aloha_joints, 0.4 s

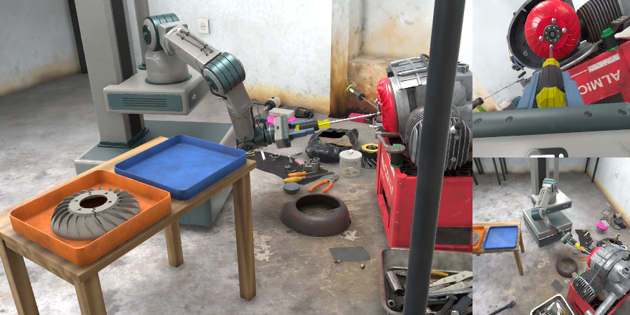R joints 44 96 26 115 -54 -98 -17, 557 -14 332, 97 13 19, 20 -90 -39, 31. Torso joints 98. Base. Camera 746 -1589 952, -25 87 -42, 97 25 -6
[0.768, 1.668, 0.455, 2.008, -0.942, -1.712, -0.294, 0.28, 0.098, 0.000, 0.000, 0.000]

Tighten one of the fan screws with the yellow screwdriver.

[0.700, 1.640, 0.411, 2.011, -0.878, -1.776, -1.250, 0.19, 0.099, 0.000, 0.000, 0.000]
